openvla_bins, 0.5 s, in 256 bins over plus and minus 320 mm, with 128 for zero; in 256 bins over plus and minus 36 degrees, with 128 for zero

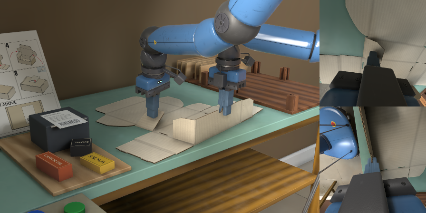R 187 10 1242, -1 95 32, -75 -21 62, 2. L -22 18 1276, -3 89 46, 66 -33 67, 0. Base. Camera 466, 0 -95 -32

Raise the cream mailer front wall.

128 128 128 128 128 128 1 134 132 132 114 121 140 1 128 128 128
